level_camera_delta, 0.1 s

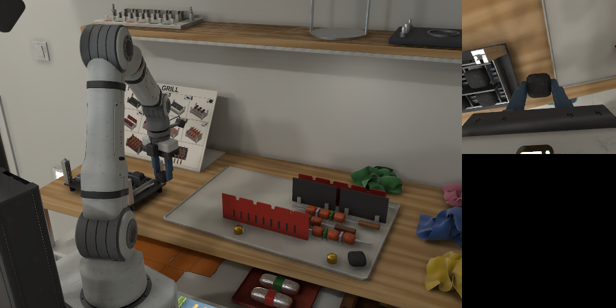R -229 664 1311, 0 100 0, 80 0 -61, 41. Base. Camera 1638, -1 42 91, 100 3 0

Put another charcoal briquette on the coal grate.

R452497538500498501489 B500500500
